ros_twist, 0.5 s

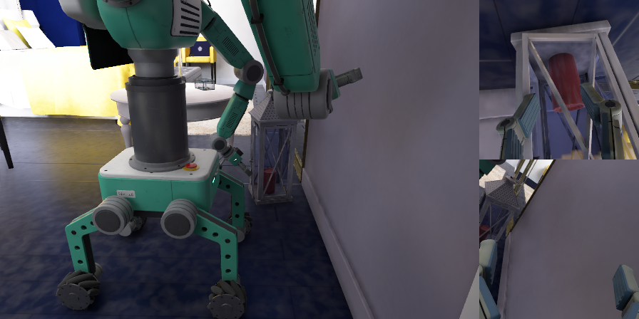R 429 -178 651, 32 95 -7, 87 -26 42, 116. L 238 495 153, 61 26 -75, -39 92 0, 50. Base. Camera 301 -839 741, -7 93 -37, 100 8 1

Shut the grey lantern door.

right_twist: {linear: {x: 0.000, y: 0.000, z: 0.000}, angular: {x: 0.00, y: 0.00, z: 0.00}}
right_gripper: {position: 0.116}
left_twist: {linear: {x: 0.033, y: -0.001, z: 0.001}, angular: {x: 0.00, y: 0.00, z: 0.02}}
left_gripper: {position: 0.050}
cmd_vel: {linear: {x: 0.000, y: 0.000}, angular: {z: 0.000}}
